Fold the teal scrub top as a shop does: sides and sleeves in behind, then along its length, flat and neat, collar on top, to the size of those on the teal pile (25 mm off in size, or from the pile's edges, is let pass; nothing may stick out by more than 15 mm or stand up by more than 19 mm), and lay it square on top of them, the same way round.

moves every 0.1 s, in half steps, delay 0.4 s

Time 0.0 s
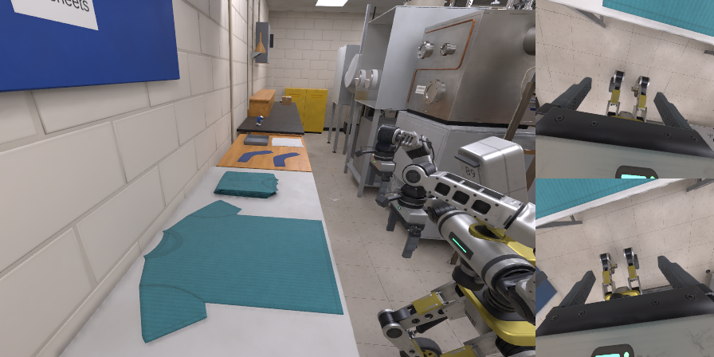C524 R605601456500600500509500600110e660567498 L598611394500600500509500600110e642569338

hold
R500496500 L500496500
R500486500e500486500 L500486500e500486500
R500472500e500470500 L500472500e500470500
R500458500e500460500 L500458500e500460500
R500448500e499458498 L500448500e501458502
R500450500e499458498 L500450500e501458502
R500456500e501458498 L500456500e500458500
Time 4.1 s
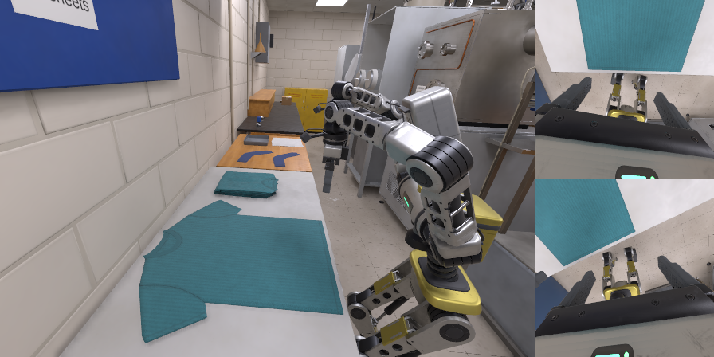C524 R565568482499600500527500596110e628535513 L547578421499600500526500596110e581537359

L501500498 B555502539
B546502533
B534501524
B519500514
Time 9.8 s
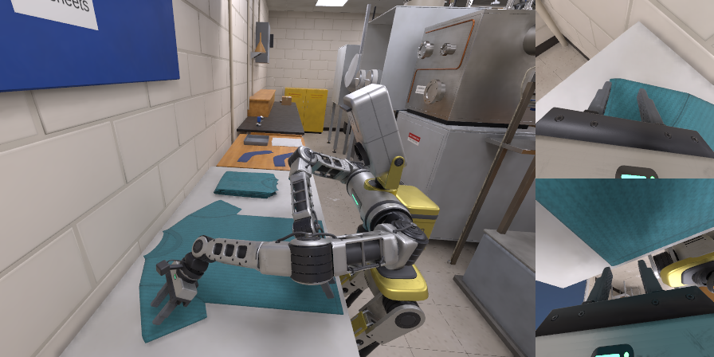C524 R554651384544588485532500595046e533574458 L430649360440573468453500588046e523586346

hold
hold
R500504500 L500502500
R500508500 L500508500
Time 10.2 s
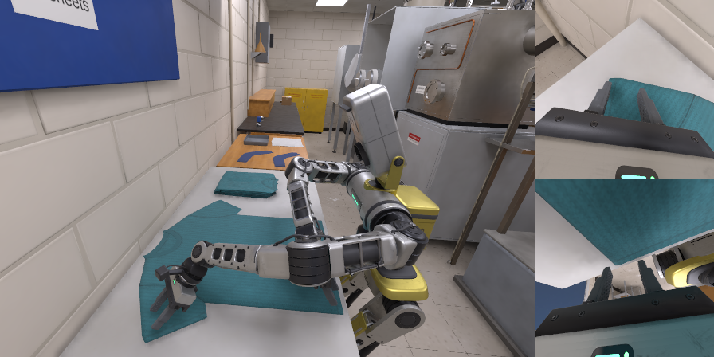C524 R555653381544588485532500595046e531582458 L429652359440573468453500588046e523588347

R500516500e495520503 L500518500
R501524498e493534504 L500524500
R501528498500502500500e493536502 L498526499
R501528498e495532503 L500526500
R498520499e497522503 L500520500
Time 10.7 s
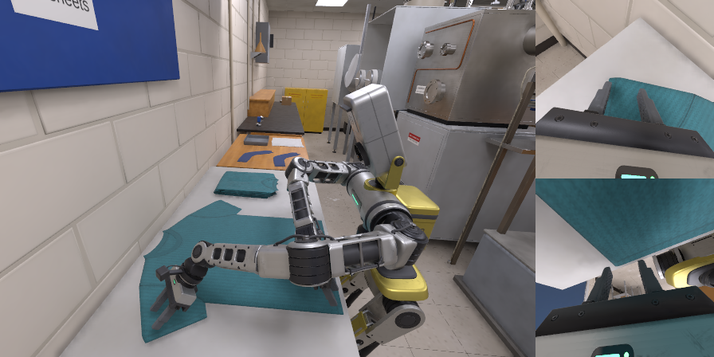C524 R555654381544588485532500595046e531583458 L429653359440573468453500588046e523588347

R498512499e498516499 L500512500
Re499504502
hold
hold
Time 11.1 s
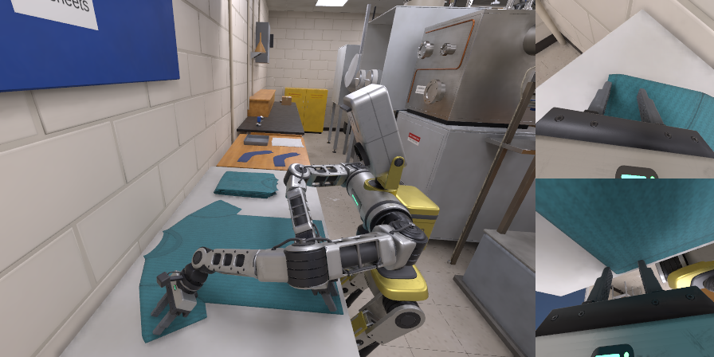C524 R556659380544588485533500594046e529590458 L429658359440573468453500588046e522591348

hold
R501504502500500500490 L499504502501500498490
R502506507 L496504505501500498490
R502506509 L496504507500502500490
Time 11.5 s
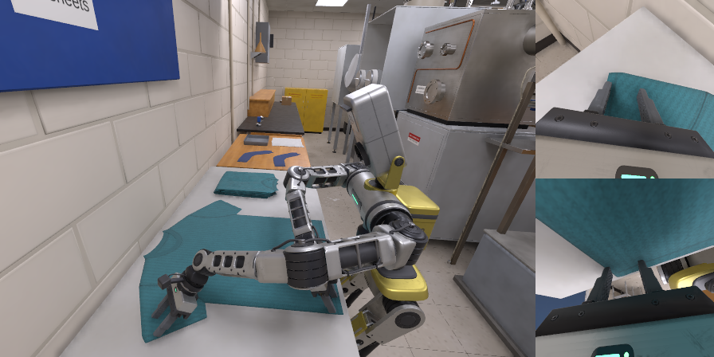C524 R555660380545588485533500594046e529591458 L429660359439573468453500588046e522592348

R502506509500498500490 L496504507500500500490
R502506507500498500490 L498504508501500498490
R502506507499500502495 L498504508501500498495
R502506509 L496504505
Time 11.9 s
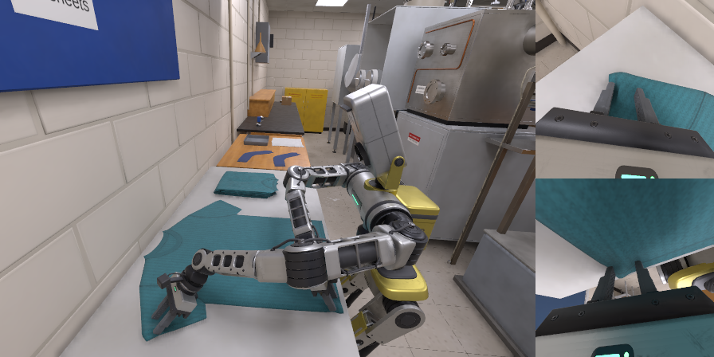C524 R556660381545588484533500594036e529591459 L428660360440573468453500588036e521592349

R502506507502500501494 L496504505500500500494
R502506507 L496504505
R502506507500498500495 L496504505500500500494
R504506509 L496504505
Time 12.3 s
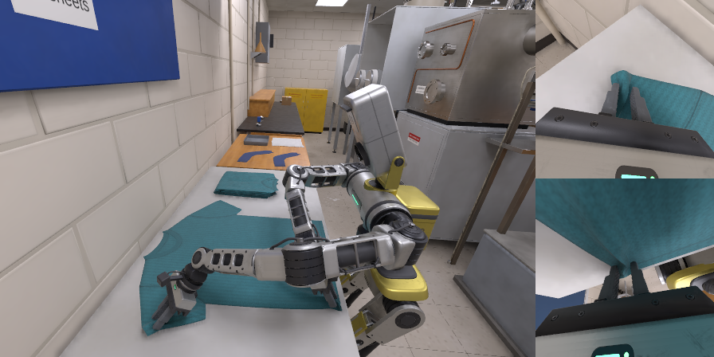C524 R556660382544588484533501594021e529591460 L428660361440573468453500588021e521592350

R504506507502500501496 L498504508502500499497
R502506507 L498504508
R502506507 L496504505
R502506507 L496504505
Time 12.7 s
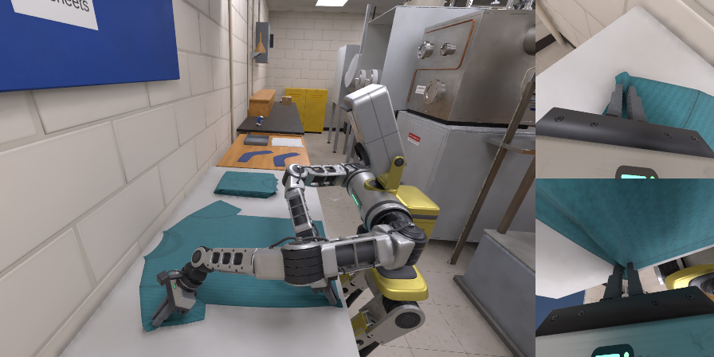C524 R556660384545588484533501595011e528591461 L427660362439573467453500588010e521593351

R502506507
hold
hold
hold
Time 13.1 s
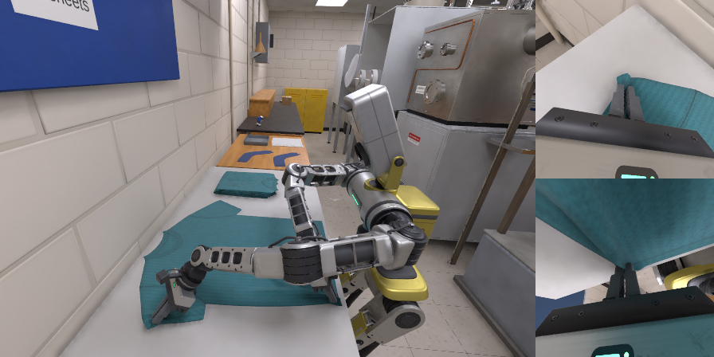C524 R557660385544588484533500594005e528590462 L426660363440573468453500588005e520593352

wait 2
R503502505500500500500 L499494502500502500500
R502498507498500501500 L499486504
R503492505498498501500 L498476506
R501488504498498501500 L500472506500502500495
R501488504496498501500 L500470508
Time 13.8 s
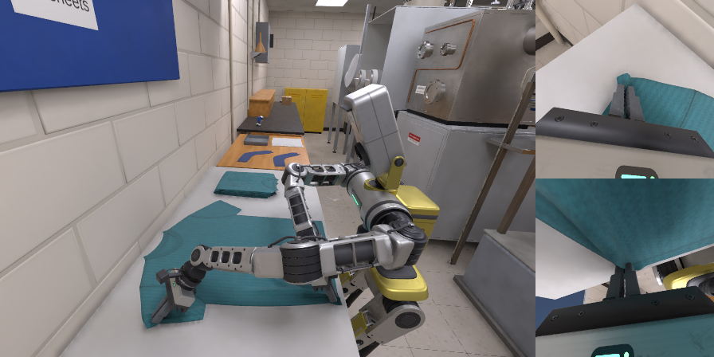C524 R557660385544588484533500594005e528590462 L426660364440573468453500588005e520593352

R501488504496498501500 L499470510500504500500
R502488507496498501500 L499466516500506500500
R502488507496496501500 L501464519500506500500
R500488506496496501500 L501460525500508500500
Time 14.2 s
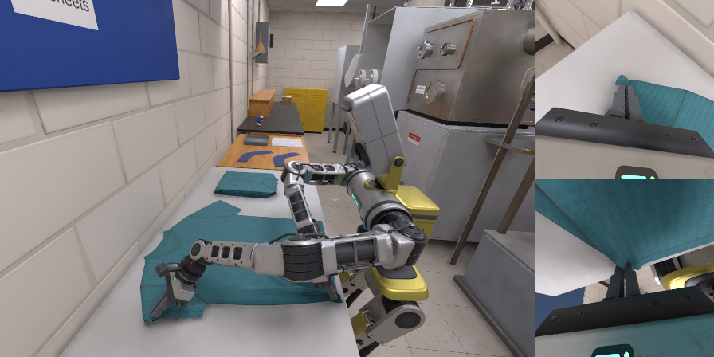C524 R557659386543588483532502595005e527589464 L426655365439573469454500589003e520591352

R502486509496494501500 L501458532500512500500
R501486511493494502500 L502458536500514500500
R500486513493494502500 L504458543500516500500
R502486515494492500500 L503458547500518500500
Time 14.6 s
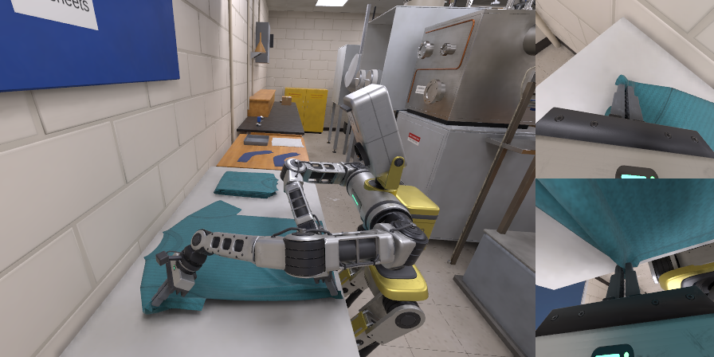C524 R557656388543588481530506595005e527587467 L426647369438573471458500591003e521587351

R501486517496490501500 L504458551500518500500
R501488517496490501500 L503460555500520500500
R501486517493490502500 L504462557500522500500
R503488518494490500500 L504466559500522500500
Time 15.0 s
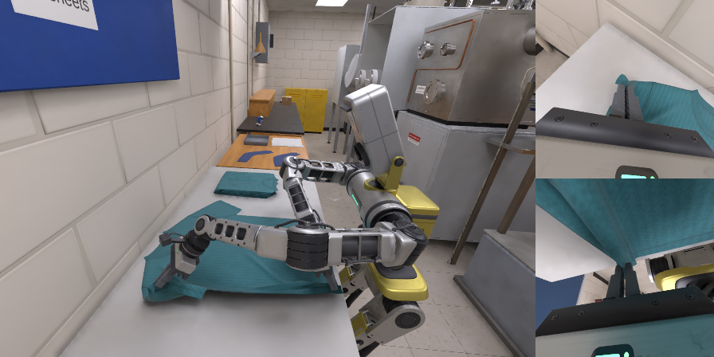C524 R558653390543588479526511596005e526586470 L427638377435573478468500595003e522582351

R501490517494490500500 L504466559500522500500
R501490517496490501500 L504470559500520500500
R501490519496490501500 L502472557500520500500e498484520
R501492517496490501500 L503476555500520500500
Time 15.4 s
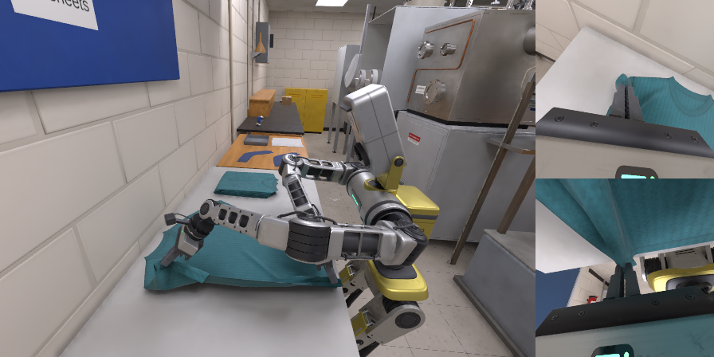C524 R558650394544587478518516597005e525585475 L428630389433573488483500598003e522579353

R501494517496492501500 L504480551500520500500
R502496515496492499500 L505490547500518500500
R500498513496492499500 L504496543502516501500
R501500511496494501500 L501504538500514500500
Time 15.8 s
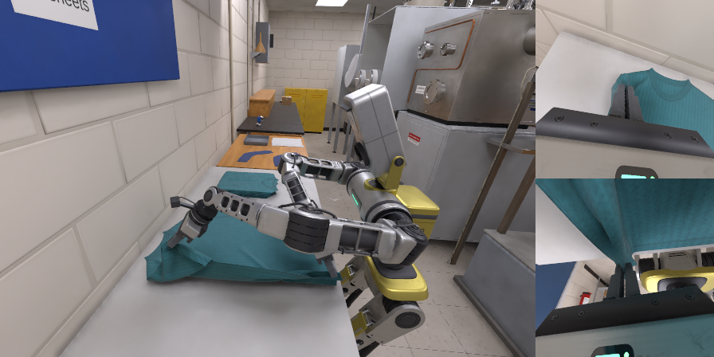C524 R558648398545587478511519598005e524585479 L428623401432573498498500600003e522576357

R501502511498494501500 L500506535500512500500
R501502511498494499500 L503510532500512500500
R502504509498496499500 L502512528500510500500
R502504507498496499500 L503514526500510500500
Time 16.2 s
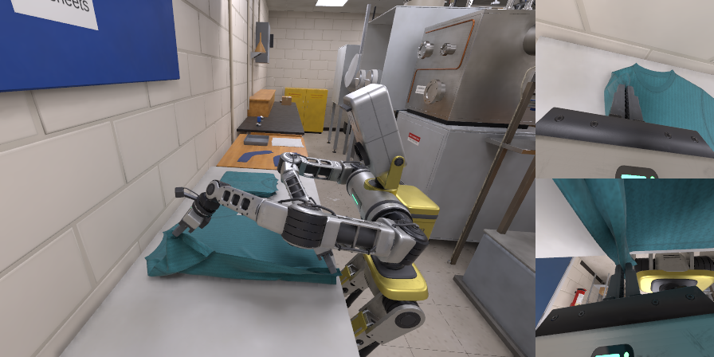C524 R558647401546586478505522597005e524586483 L429621411432573507511500599003e521575360

R500504506498496499500 L502512523500508500500
R501502504 L500508513
hold
hold
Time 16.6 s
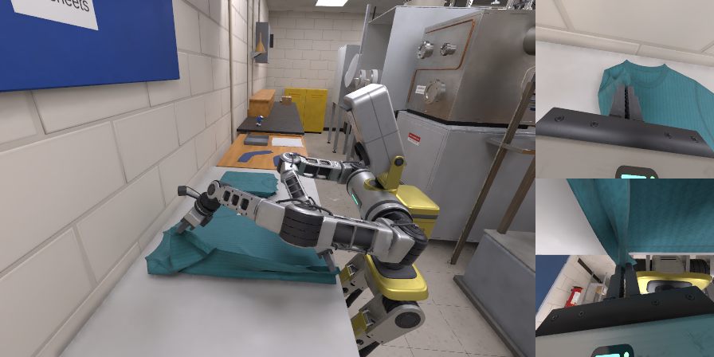C524 R559648403547586478502524597005e524587485 L430623418433573512519500598003e520577363

hold
hold
hold
hold
hold
